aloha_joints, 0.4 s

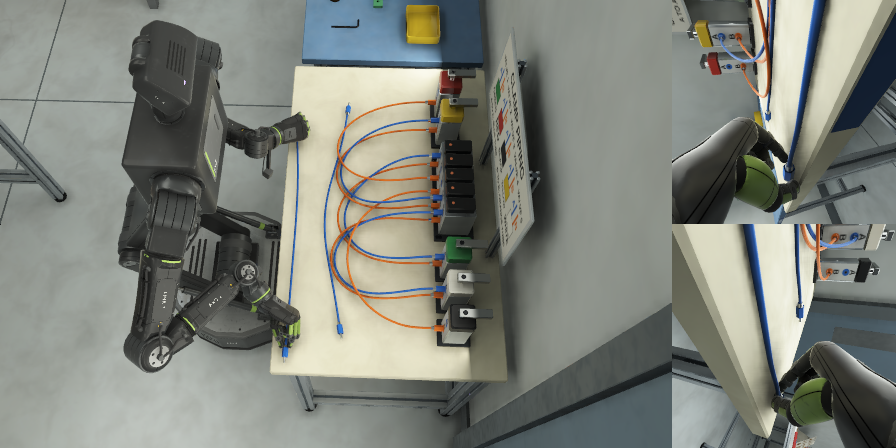R joints -24 57 -29 133 -32 -91 39, 271 -407 13, 2 -79 -62, 100 1 1, 0, tips 15 37 125, 16 57 126, 6 43 74, -10 40 65, -21 39 59. L joints -27 13 -31 130 -64 -89 14, 254 277 11, -6 79 -62, -99 -10 -3, 13, tips 15 -26 125, 15 -66 125, 6 -43 74, -10 -40 66, -21 -39 59. Torso joints 452. Base. Camera 441 -787 1607, -3 42 -91, 100 4 -1
[-0.467, 0.226, -0.533, 2.272, -1.120, -1.558, 0.244, 0.14, 0.015, -0.026, 0.125, 0.015, -0.066, 0.125, 0.006, -0.043, 0.074, -0.010, -0.040, 0.066, -0.021, -0.039, 0.059, -0.426, 0.994, -0.510, 2.326, -0.557, -1.580, 0.680, 0.00, 0.015, 0.037, 0.125, 0.016, 0.057, 0.126, 0.006, 0.043, 0.074, -0.010, 0.040, 0.065, -0.021, 0.039, 0.059, 0.452, 0.000, 0.000, 0.000]

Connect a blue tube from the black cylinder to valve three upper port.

[-0.468, 0.227, -0.533, 2.271, -1.120, -1.557, 0.246, 0.14, 0.017, -0.026, 0.125, 0.015, -0.067, 0.126, 0.006, -0.043, 0.074, -0.010, -0.040, 0.066, -0.021, -0.039, 0.059, -0.263, 0.969, -0.485, 2.336, -0.247, -1.717, 0.383, 0.00, 0.016, 0.046, 0.122, 0.017, 0.049, 0.124, 0.006, 0.043, 0.069, -0.010, 0.040, 0.061, -0.021, 0.039, 0.055, 0.452, 0.000, 0.000, 0.000]
